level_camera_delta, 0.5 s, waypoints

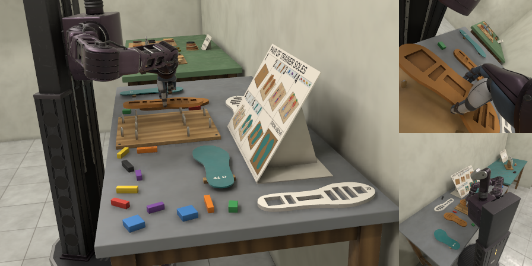R -143 423 1496, 0 100 0, -13 0 99, 59, tips 13 2 105, 20 73 106, 5 75 105, -8 36 47, -18 35 43. Base. Camera 502, -2 34 94, 100 5 0

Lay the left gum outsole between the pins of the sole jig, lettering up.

R498515506500498496485t501527498i499485499m500486498r500500500l500499501 B500500500
